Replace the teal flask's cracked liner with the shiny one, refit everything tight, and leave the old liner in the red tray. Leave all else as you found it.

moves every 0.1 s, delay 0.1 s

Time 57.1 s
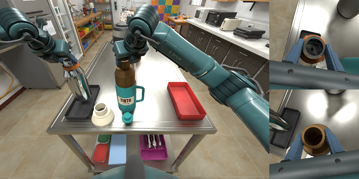C540 R489554358469577556588500547048e569550310 L428557364501577564600500499047e379528273 E500540

R500453499 L509467498501503500500
R500456500 L510467498500503500500e507485504
R500462500 L512467499500503500500e508484505
R502468500e491482499 L514468498501504500500e509485506
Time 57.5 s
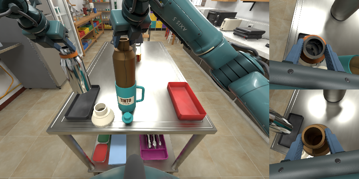C540 R489534358470577556588500548048e564537311 L431543364503577564600500495047e381522275 E500540

R506480501 L516470498501504500500
R513489504501502501500 L520473497501504500500
R527493508501504500500 L527476497501504500500
R540493510500506500500 L532480496501504500500
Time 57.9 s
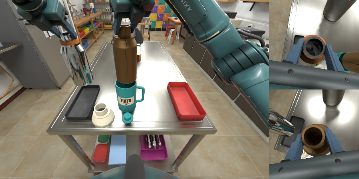C540 R491525359470576557588500547048e563532310 L438531363507577564599500489047e386516278 E500540

R549495512500507500500 L536485495500505500500
R553497513500508500500 L538490495500505500500
R554499514500508500500 L540494496501504500500
R553500514500508500500 L541497495501504500500e520489511
